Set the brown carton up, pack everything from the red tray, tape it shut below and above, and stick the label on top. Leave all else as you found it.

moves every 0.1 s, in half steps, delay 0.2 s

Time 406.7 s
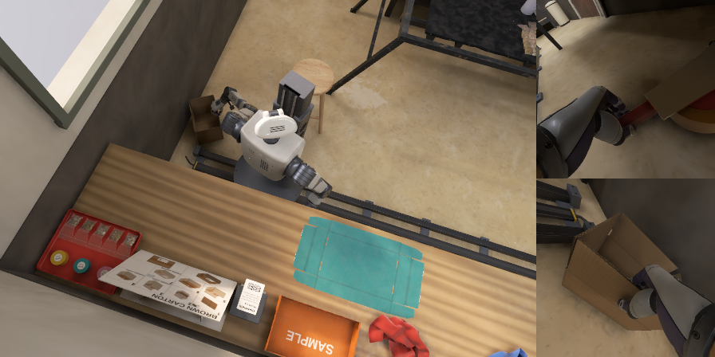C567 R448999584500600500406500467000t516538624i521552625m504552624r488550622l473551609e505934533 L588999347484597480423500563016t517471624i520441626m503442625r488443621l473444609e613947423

R508470503 L538480565503500497500e535466541
R508468503 L541474563503500497500
R508468503 L545466561505500496500
R508468503 L545458559507500496500
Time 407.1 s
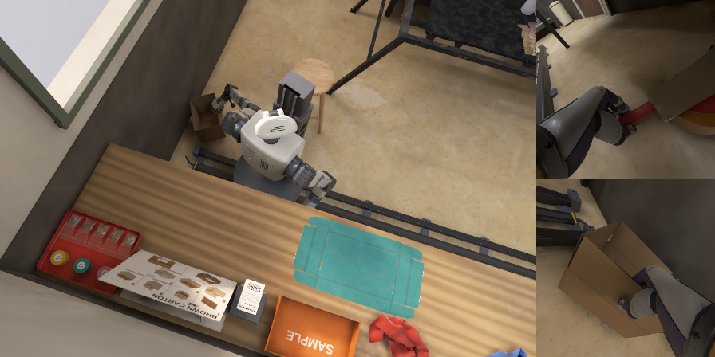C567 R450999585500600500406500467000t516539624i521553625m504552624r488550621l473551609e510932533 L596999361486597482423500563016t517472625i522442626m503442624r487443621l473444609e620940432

R510466502 L546452553510500494500e547448530
R508466503t499514495i499488495 L544448542509500492500e547446520
R508466503 L540444534509500492500t501457478m501508497e543446516
R508466503 L533450527509500495500e536452511
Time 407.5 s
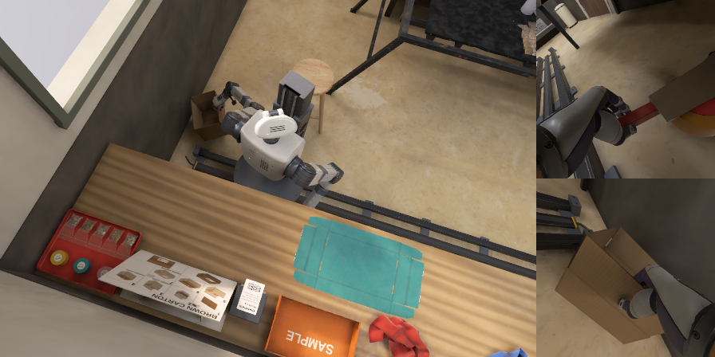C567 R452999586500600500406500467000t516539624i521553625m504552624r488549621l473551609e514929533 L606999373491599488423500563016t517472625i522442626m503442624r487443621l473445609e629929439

R508468501 L522466516e524468506
R508468503 L511482506502500499500
R510466505 L504492502t500457479i497526487l499501500
R508466503
